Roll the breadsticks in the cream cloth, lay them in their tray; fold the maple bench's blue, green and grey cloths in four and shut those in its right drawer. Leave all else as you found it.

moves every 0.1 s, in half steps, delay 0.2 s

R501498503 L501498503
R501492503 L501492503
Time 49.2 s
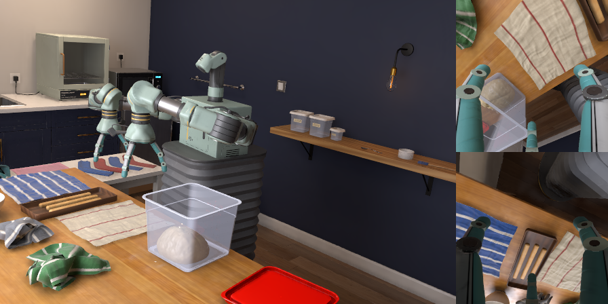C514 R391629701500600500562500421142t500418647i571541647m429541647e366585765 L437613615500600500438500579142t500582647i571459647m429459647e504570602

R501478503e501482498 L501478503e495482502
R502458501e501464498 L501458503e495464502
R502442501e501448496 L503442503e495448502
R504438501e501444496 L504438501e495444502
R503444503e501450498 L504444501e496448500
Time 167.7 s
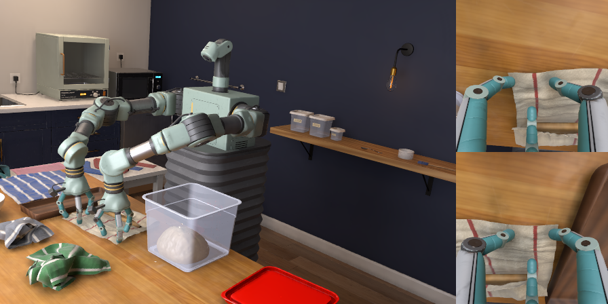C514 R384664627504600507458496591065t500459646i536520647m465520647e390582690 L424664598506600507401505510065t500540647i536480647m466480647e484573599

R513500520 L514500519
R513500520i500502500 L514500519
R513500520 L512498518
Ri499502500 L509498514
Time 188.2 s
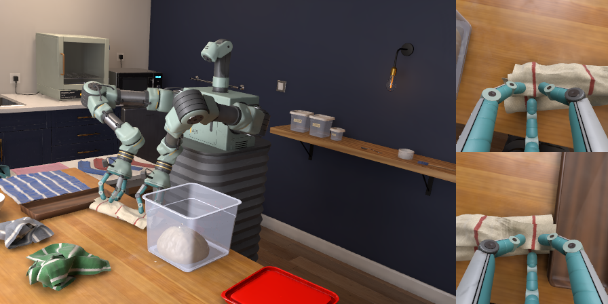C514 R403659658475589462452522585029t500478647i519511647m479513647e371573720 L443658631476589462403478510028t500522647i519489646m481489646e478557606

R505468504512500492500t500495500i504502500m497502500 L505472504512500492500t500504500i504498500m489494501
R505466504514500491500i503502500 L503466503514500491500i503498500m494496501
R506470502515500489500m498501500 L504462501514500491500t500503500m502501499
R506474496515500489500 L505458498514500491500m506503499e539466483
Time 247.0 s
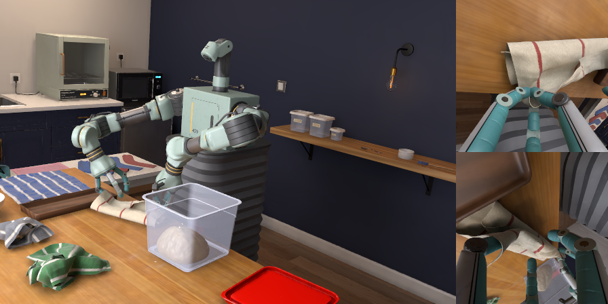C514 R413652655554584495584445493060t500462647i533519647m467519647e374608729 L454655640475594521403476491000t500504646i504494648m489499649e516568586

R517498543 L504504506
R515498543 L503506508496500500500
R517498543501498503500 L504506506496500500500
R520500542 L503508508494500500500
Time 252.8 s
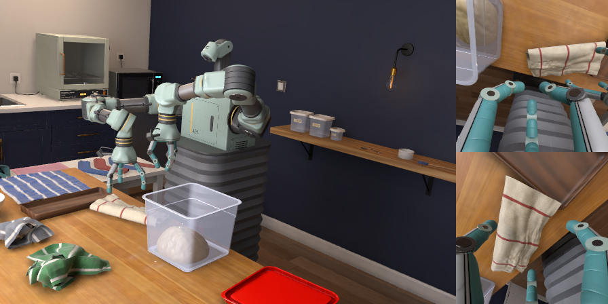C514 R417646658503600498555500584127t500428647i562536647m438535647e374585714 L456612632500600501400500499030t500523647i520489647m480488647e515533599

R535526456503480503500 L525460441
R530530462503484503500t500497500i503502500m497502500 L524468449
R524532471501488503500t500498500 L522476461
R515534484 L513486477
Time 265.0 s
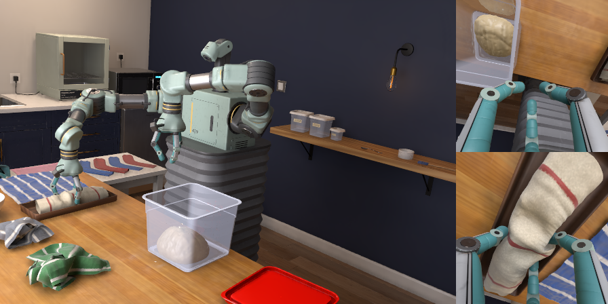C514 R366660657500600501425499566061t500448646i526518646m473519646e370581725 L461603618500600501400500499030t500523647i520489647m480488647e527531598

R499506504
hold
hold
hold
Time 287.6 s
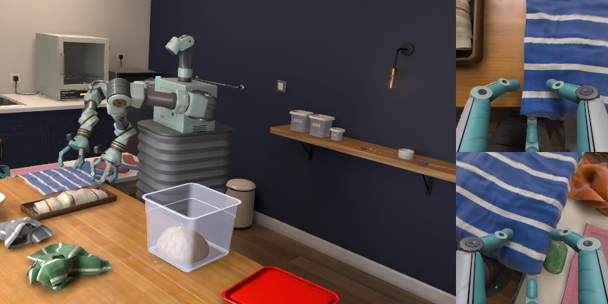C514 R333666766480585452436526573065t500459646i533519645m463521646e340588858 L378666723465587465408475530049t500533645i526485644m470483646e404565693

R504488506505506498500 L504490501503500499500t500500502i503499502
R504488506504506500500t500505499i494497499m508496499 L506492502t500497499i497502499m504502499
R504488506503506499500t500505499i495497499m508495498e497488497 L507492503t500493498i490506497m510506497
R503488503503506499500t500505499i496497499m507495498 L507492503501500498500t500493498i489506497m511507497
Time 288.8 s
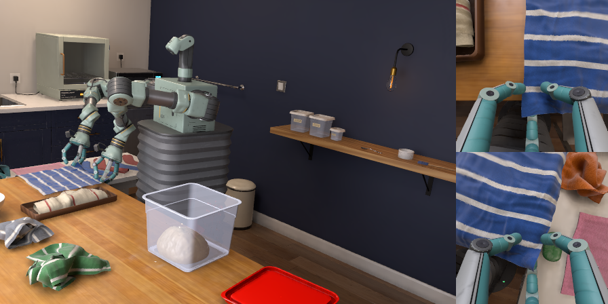C514 R333663768478589461447522581036t500473645i521512645m477514645e339585856 L379664724469590469407478529029t500524645i517490644m479489645e405563691

R505496504506512496500t500504500i496498499m505497499 L506498502506500496500t500497500m504502499
R505498504508512497500t500505499i495497498m505497498 Li497502500m504502499
R504498506508510497500t500499501i502501502m499501502 L506498502504500495500t500497499i497502499m504502499
R504498506507510498500t500501502i501501503m500501503 L506498502504500495500t500496499i496502499m504503499
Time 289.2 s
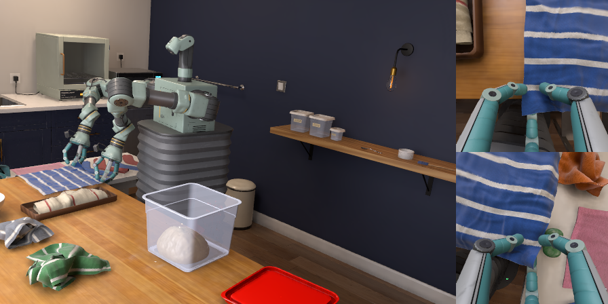C514 R333663769478591465452521585026t500477645i517510644m482510644e338585855 L380664724471591471406479528022t500521645i514492644m483490645e406564689

R504498506505510498500i501500503m500500503 L506496502504500495500t500500502i502499503m498499503
R505496504505510498500t500503501i498499501m503498501 L506496502504500495500t500500502i501500503m499500503
R505496504506510496500t500505500i496498500m505497500 L506498502504500495500t500499502i500500502m501500502
R506498502506510496500t500505500i496498500m505497500 L506498502506500496500t500496500i497502500m504502500
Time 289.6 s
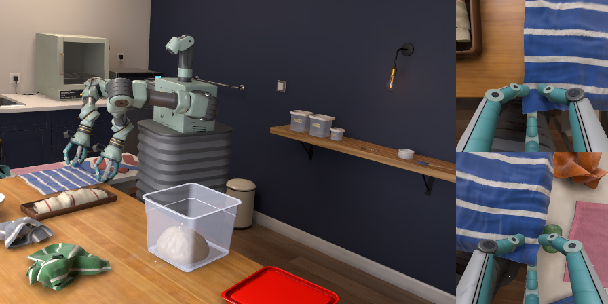C514 R333663770477593470457518589025t500479647i517510647m482511647e337584853 L380664725473593473406481528018t500519646i513492646m485492646e406564688

R507498505504510495500t500505500i496498500m505497500 Lt500495500i495502500m505503500
R507498505504510495500t500505500i496497500m505497500 L506498502506500496500t500495500m504503500
R507498505504510495500t500505500i496497500m505497500 L506498502t500495500i496502500m504503500
R505498504506510496500t500505500i495497500m505497500 L506498502504500495500t500495500i495503500m505503500
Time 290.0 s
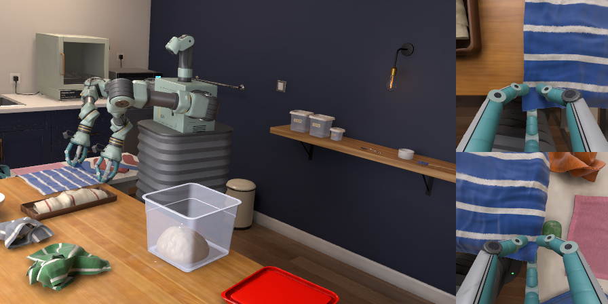C514 R334663771478594474463517591014t500484647i513508647m487507647e337584852 L381664725476594476405482527011t500515647i510494647m488493647e407564686

R505498504505508498500t500505500i495498500m506497499 L506498502t500495500m505502500
R506498502t500505500i495498500m506497499 L506498502503500497500t500495500i495503500m505502500
Rt500505500i495497500m506497500 Lt500495500i494504499m506503499
R504498500500502500500t500506499i494497499m506496499 Lt500494499i493504498m507504498
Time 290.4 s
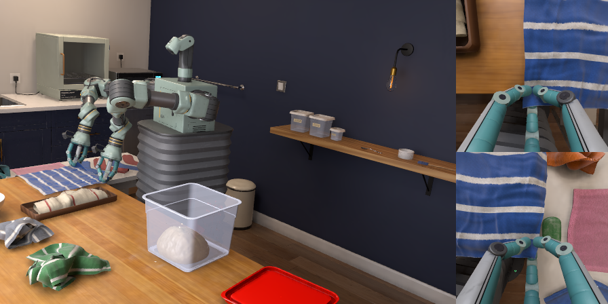C514 R334664772479595477468515593003t500490647i509505647m492504648e336584851 L381664726478595478405484527002t500509647i507496648m492496648e408564685

Rt500508499i493496499m503498498 Lt500492499i496502498m504502498
Rt500506498i494497497m507495496 L503498499t500493497i490505495m510505495
Rt500510495i488493493m514491492 Lt500488494i484509491m516509491
Rt500514492i483490489m520488488 Lt500485491i479512487m520513487
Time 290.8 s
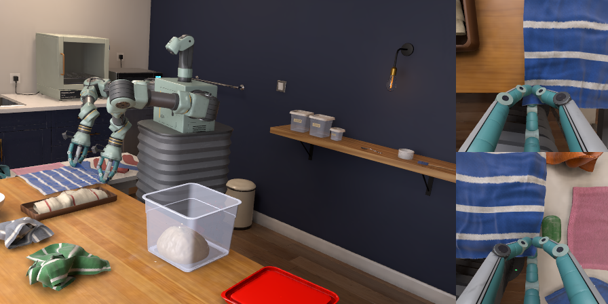C514 R334664772479595478469515594001t500493649i507504649m492505650e336584851 L381664726478595479405484527001t500507649i507496649m492495649e408564685

Rt500515491i481489487m522487486 Li480511487
Rm521487487 Lt500486492i481510488m519512488
Lt500491495i487506493m514508493
R501494498503500499500i481490488 L503494499501500498500i488506493m512508493
R500488496503502497500 L500486496503500497500t500491495
R497478492507502494500 L495478491506500496500
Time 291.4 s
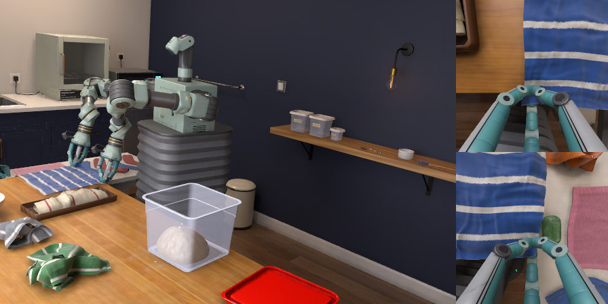C514 R334664772479595478469515594000t500493648i507503649m493504649e336584850 L381664726479595479405485527000t500507648i506498649m492495649e408564685

R493470491507504492500 L492470488507500492500m513507493
R490464487510504491500 L491466486510500491500
R489462485510504491500 L490462483510500491500i487506493
R487460484510504491500 L488462482510500491500m514508492
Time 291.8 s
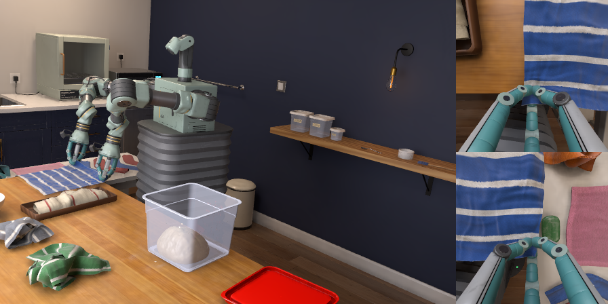C514 R333660771482597482471512595000t500493648i507503649m493504649e335581848 L380660724482597482404487526000t500508648i506498649m492496649e411562682

R485460483507502492500 L484460481507500492500t500490495
R484460481507502494500 L483460478507500492500i486506492
R480458479507500494500 L481458477507500494500
R478458479507500494500 L480458475507500494500t500489495m515508492
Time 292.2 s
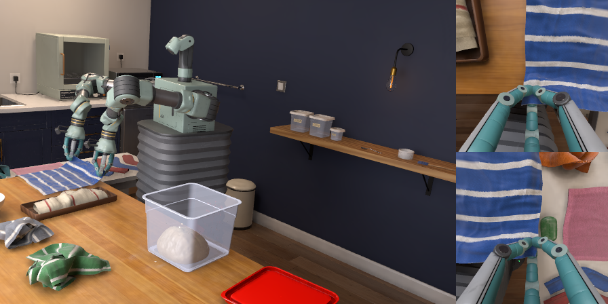C514 R331654768486598487473509596000t500493648i507503649m493504649e334577844 L377654721487598487404490526000t500508648i506498649m492496649e414558678

R475458475507500494500 L478458474
R474460474504500495500 L476460473504500495500t500489494i485507491m515509491
R474462473504500495500 L477464471504500495500
R472464472504500495500 L475466471504500495500m516509491
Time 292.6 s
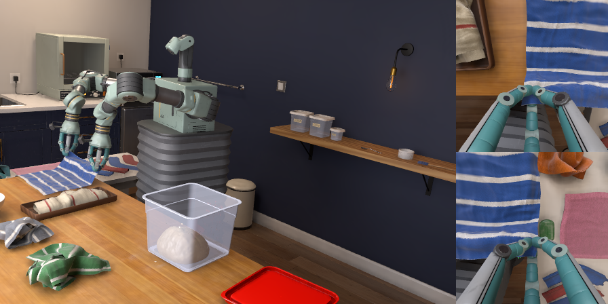C514 R326648765489599490473507596000t500493648i507503649m493504649e333574839 L374648717490599490404492526000t500507648i506498649m492496649e417555675

R472468472506500496500 L473470470506500496500t500488494i484507491
R471470471506500496500 L472472467506500496500
R469472470 L471474465506500496500i484508490m517509490
R468474468504500495500 L469476464504500495500m517510490
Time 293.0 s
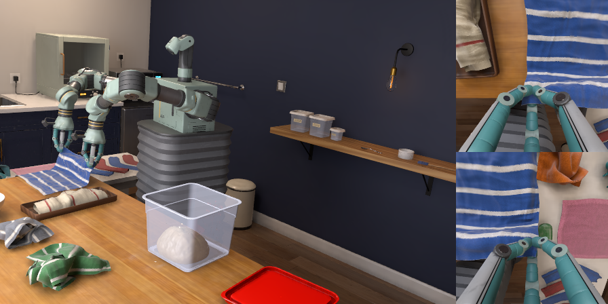C514 R322643760492599493474505596000t500493648i507503649m493504649e332570833 L369643713492599493403494525000t500508648i506498649m492496649e420553673

R466478467504500495500 L469478464504500495500i483508490
R465480464504500495500 L468480466t500487493
R465484464503500497500 L469484464503500497500i483508489m518510489
R466488465503500497500 L467490463503500497500
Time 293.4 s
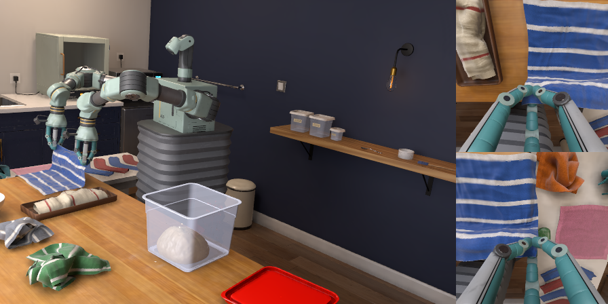C514 R316640755495600495474503596000t500493648i507503649m493504649e331568826 L364640707495600495403496525000t500508648i506498649m492496649e420553673

R466494465503500497500 L467496463504500495500t500486493i482508489
R466500465505500498500 L467502463504500495500
R466504465505500498500 L467504463503500497500i482509488m519511488
R466508465503500497500 L467508463503500497500t500486492
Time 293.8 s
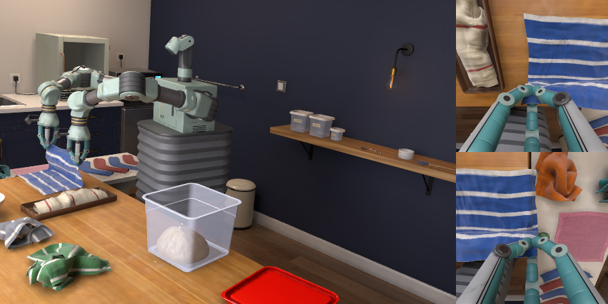C514 R310639749497600497474502596000t500493648i507503649m493504649e331568818 L358639701497600498403498525000t500507648i506498649m492496649e419555673

R466510465503500497500 L467510463503500497500i481509488
R468512466 L468512466t500485492
R470514467503500499500 L470514467503500499500m520511487
R471516469 L473518470i480510487
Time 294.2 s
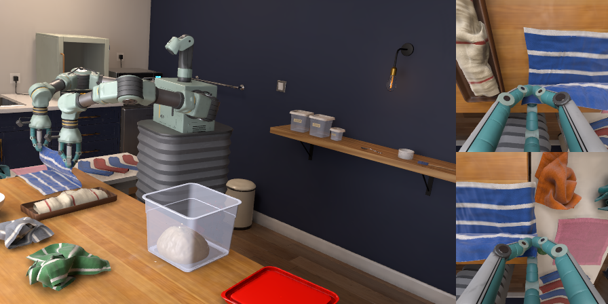C514 R304641743499600500474500596000t500493648i507503649m493504649e331569808 L352641695499600500403500525000t500507648i506498649m492496649e417559674

R472520472 L475520471
R474526473 L476526473
R476530473 L476530473
R477534476 L478534474
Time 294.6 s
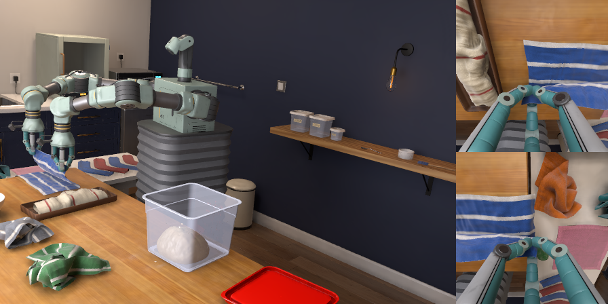C514 R299645738500600501474499596000t500493648i507503649m493504649e332572800 L347645690500600501403500525000t500507648i506498649m492496649e414564676

R479536477 L480536475
R482534480 L483534478
R487528484 L487530484
R494518489 L492520488
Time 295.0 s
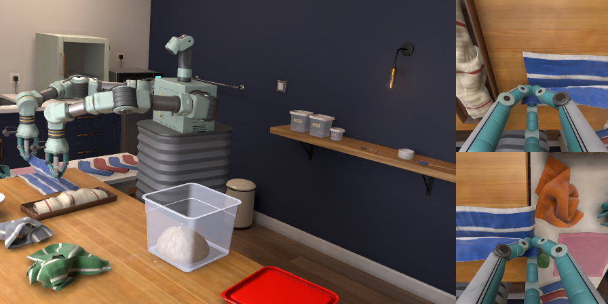C514 R295651734500600501474499596000t500493648i507503649m493504649e334577793 L343651686500600501403500525000t500507648i506498649m492496649e411570679

hold
hold
R504498501500500500500 L504498500500500500500
hold
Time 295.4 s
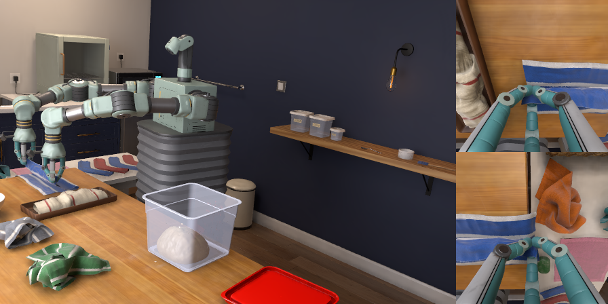C514 R294653733499600500474499596000t500493648i507503649m493504649e335580789 L342654685500600501403500525000t500507648i506498649m492496649e410573680

hold
hold
hold
hold
hold
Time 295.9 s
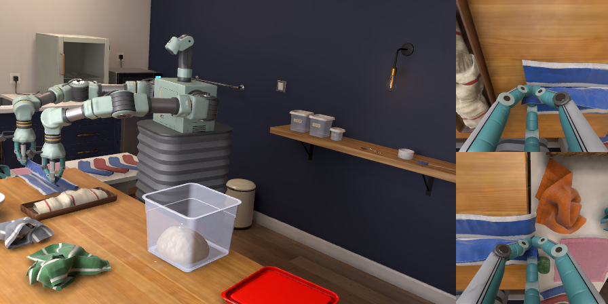C514 R294654733500600500474499596000t500493648i507503649m493504649e335580789 L342654685500600501403500525000t500507648i506498649m492496649e410573680

R506496502 L506496500
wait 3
R501506498 L501508496
R498516495 L497518490
R495528491499500502500 L494528487497500501500
R492534488497500503500 L493532484
R493532491496500505500 L495532485496500505500
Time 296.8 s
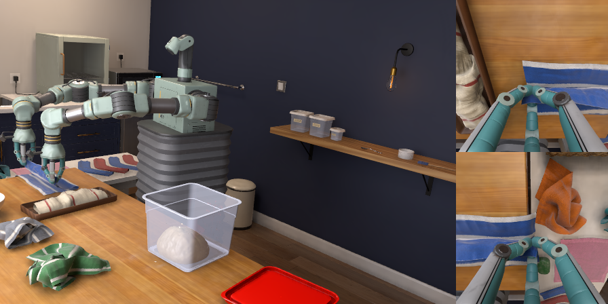C514 R293655732500600500474499596000t500493648i507503649m493504649e336582787 L341655684500600501403500525000t500507648i506498649m492496649e409575681

R497528492496500505500 L497530490496500505500
R500522496496500505500 L498524493495500507500
R501516498496500505500 L501518496496500505500
R502510501 L503510499
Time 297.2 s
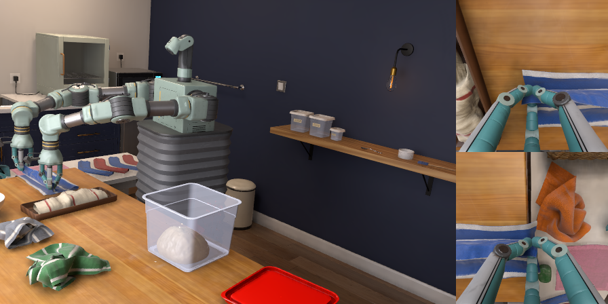C514 R291661730498600498474501596000t500493648i507503649m493504649e337586785 L339661682498600499403498525000t500507648i506498649m492496649e409579682

hold
L504500500
hold
hold
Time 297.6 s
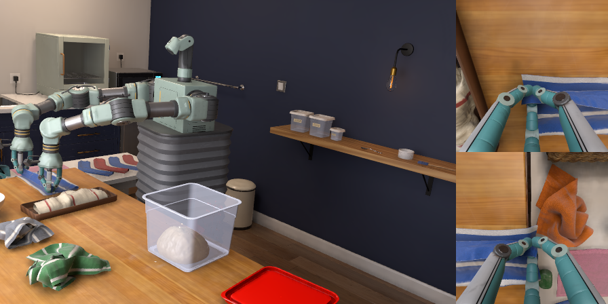C514 R291663730496600497474502596000t500493648i507503649m493504649e337587786 L339663681497600497403497525000t500507648i506498649m492496649e409580682

hold
R504496501t500515492i481490488m520488487 L504496500i481509487
R503496499499500502500t500511494i486493491m515491490 L503496499497500501500t500489494i486506491m515508491
Rt500500497i497500496m503498495 L501496496t500500497i498499496m503502495
R501496496499500504500t500500498i499500497m501499497 L500498496497500503500t500500498i500498497m502501497
R501498496497500503500t500491499i507505498m493504497 L500498496496500505500t500509499i508493498m494496498
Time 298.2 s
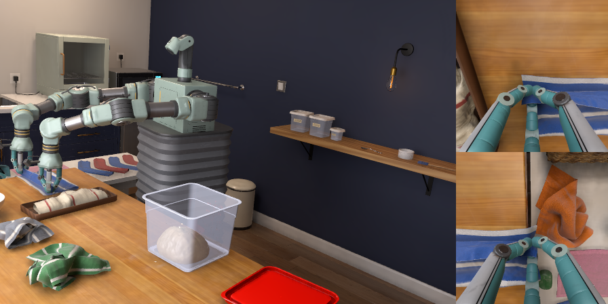C514 R290663730496600497474502596000t500493648i507503649m493505649e337587785 L339663681496600497403497525000t500507648i506498649m492496649e408580682

R500498494496500505500t500495500i503503499m497502498 L498498495t500504500i504495500m498498499
R498496493496500505500t500489500i509507500m491505499 L498496495496500505500t500510500i510493500m491494499
R498496493496500505500t500496500i504503500m496502500 L496496494496500505500t500504500i504498500m496498500
R497496490493500506500t500496500i505503500m495503501 L495496491495500507500t500505500i505498500m495497500
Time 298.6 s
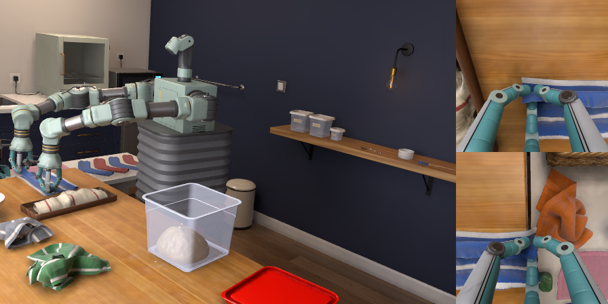C514 R290663729494600495474503596010t500486646i511506646m489507646e337587786 L338663680494600495403496525010t500514647i511493646m489493646e408580682

R494496489493500508500t500498500 L492496488493500508500
R491496486492500510500 L489496485492500510500
R490494483489500511500 L487496484489500511500t500501500i501499500m498499500
R487494480489500511500t500499500 L483496483489500511500t500501500
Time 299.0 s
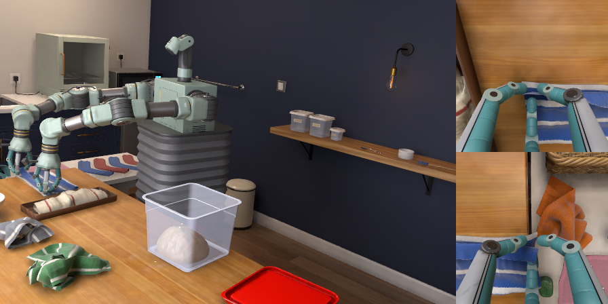C514 R288663727491599492474506596022t500481646i516510646m483510646e337588786 L336663678491599492404494525022t500519647i517490646m484490646e408580682

R487494480489500511500i501500500m499501500 L483494483489500511500t500501500i501499500
R487494480492500510500 L483494483492500510500
R488492482493500508500t500498500i502501500m498501500 L486492481493500508500t500502500i502499500m499500500
R490484483 L488484482
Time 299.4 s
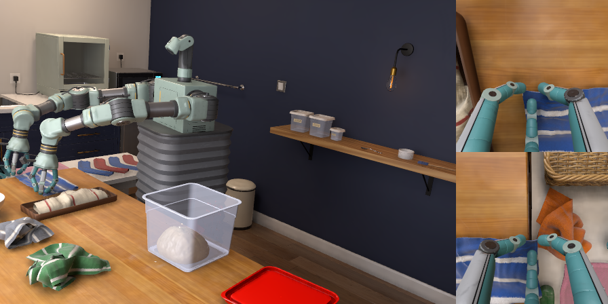C514 R285663723486598486473510596024t500479646i517510646m483510647e337588786 L332663675486598486404490526025t500520647i518490646m482489646e408580683

R491474486t500498500i502501500m498501500 L489474485t500502500i502499500m498499500
R494462489 L492462488
R497452492t500497500i503502500m497501500 L497454492t500501500m498499500
R503448503500498500500t500498500m498501500 L505450498t500501500
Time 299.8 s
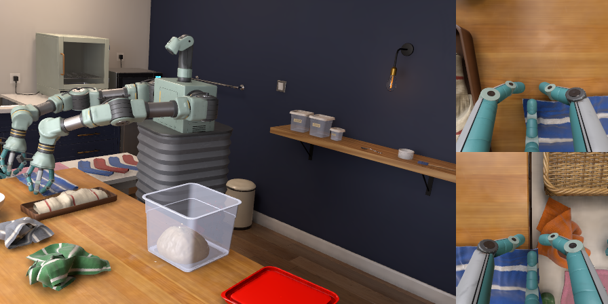C514 R282661720483597484473511596028t500477646i519511646m481511647e339588782 L329661672483597483404488526029t500523647i519489646m481489646e407580684

R510448517501494498500t500497500i503502500m497502500 L515450506503500499500t500501500i501499500
R516448534501488496500 L525450514503500497500t500501500
R522450547502484494500t500496500i503502500m497502500 L531450519504500495500t500501500i501499500m499499500
R525452557503480493500 L538452524505500493500t500501500i501500500
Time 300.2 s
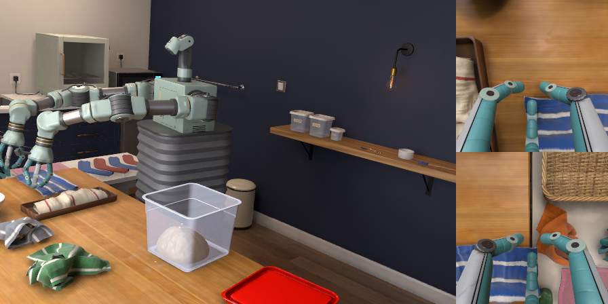C514 R282653720484597483471512595035t500474646i522513646m478513647e337583785 L329653672483597484404488526031t500524647i520488646m480488646e408575683

R526456560503480493500t500496500i503502500m497502500 L540456524507500494500t500501500i501500500m499499500
R524462553503482493500 L537462521t500501500
R520468542502484494500m498501500 L532470517506500496500m499500500
R515480527 L522480511
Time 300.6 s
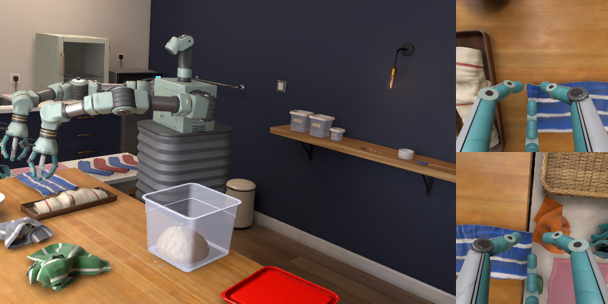C514 R285646729489598483462511592042t500470646i525515646m475515647e333577797 L334646676486598487404490526034t500525647i521488647m479487646e412567679

R509488514
hold
hold
hold
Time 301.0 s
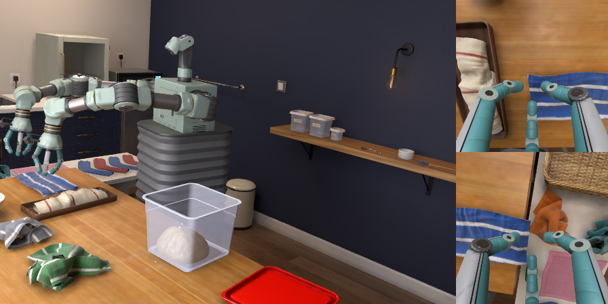C514 R286643733492598483457512589045t500469646i526515646m474515647e332575801 L337643677488599488404491526034t500525647i522488647m478487646e413565678

R512500509498506493500t500498500i502501500m498501500 L515490495
R518502520498512484500t500496500i504502500m497502500 L523484490
R524508531499520476500t500497500 L538476481501500498500
R530510538499526470500t500497500i504502500m496502500 L546470475
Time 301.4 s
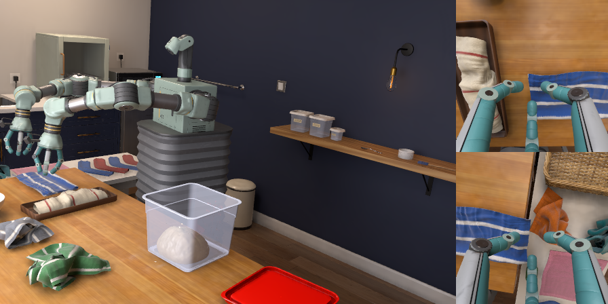C514 R287644734495598483459513590048t500467646i528516646m472516647e332576802 L338643677488599489404491526034t500525647i522488647m478487646e414564676

R533514541499530465500t500498500 L554464472
R532516543498532462500t500496500i503502500m497502500 L557462469503500497500
R528518537497532464500t500497500m498501500 L561462466
R521520528496532466500t500496500i503502500m497502500 L563464465503500497500
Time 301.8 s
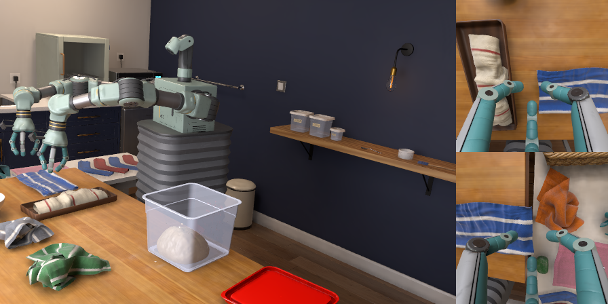C514 R292646741510598482477519595056t500464646i531518646m469518647e331578805 L346638673489599489404492526034t500525647i522488647m478487646e420559670

R516522515494530472500 L566464464503500497500
R512526507493530474500t500496500i503502500m496502500 L569464463503500497500e550468466
R512528496494530476500 L571462462504500495500
R512530492494530476500t500496500i504502500m496502500 L575462459504500495500
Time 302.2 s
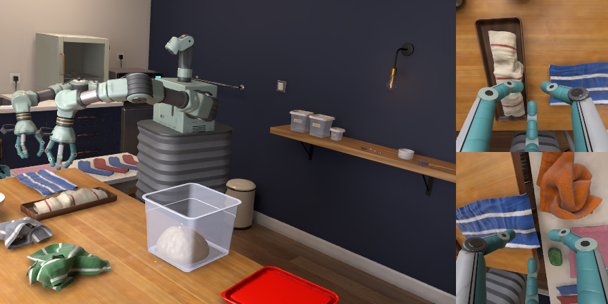C514 R294650744523594477497524597064t500460646i534520646m466520647e331583807 L356632667490599491404493526034t500525647i522488647m478487646e429553664

R513532488494528478500 L576462459504500495500
R514534486493524480500t500497500i504502500m497502500 L579466458504500495500
R516534487495522481500 L578470462
R515532489496518483500t500498500m498501500 L573472462503500497500
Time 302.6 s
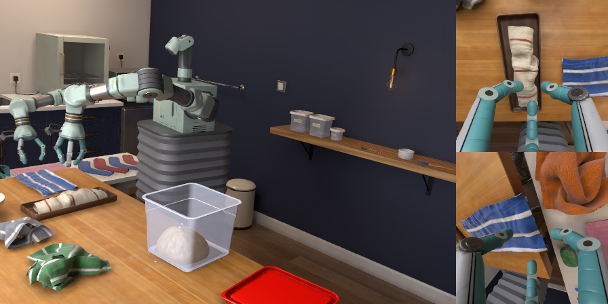C514 R296656742531590470516527595072t500456646i538522646m462522647e332589804 L367627661493599493403495525034t500525647i522488647m478487646e440548658

R515532489497514486500m498501500 L569476467
R513532490496510490500t500498500i502501500 L568480469
R513532490497508492500 L565484472
R513530490497506492500t500498500m498501500 L562486475
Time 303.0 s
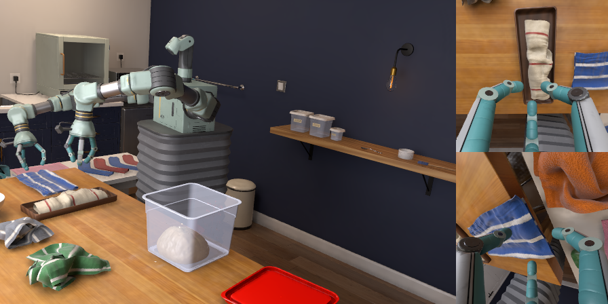C514 R297661740536586465527527593076t500454646i540523646m460523647e334594799 L379623655494600495403495525034t500525647i522488647m478487646e451545653

R514526493498506495500 L553488480
R513518494498504495500 L543490485
R512510498 L528494490
Re511512477
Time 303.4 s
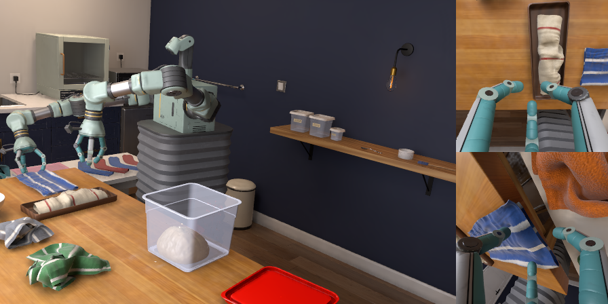C514 R298666738538584462531527591079t500452646i541524646m459524647e337598792 L387621652494600495403495525034t500525647i522488647m478487646e460544650

R509498504e505504493 L506496500
Re502500501
hold
hold
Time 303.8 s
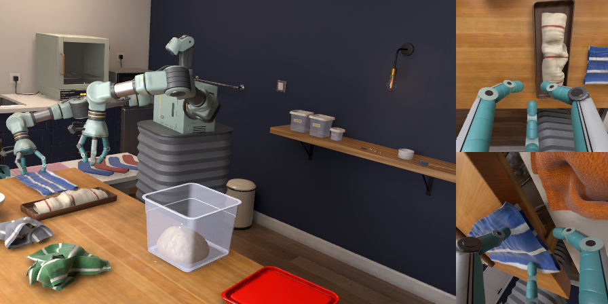C514 R298667737539584462531527591079t500452646i541524646m458524647e337600790 L389621651494600495403495525034t500525647i522488647m478487646e461544650

hold
hold
hold
hold
hold
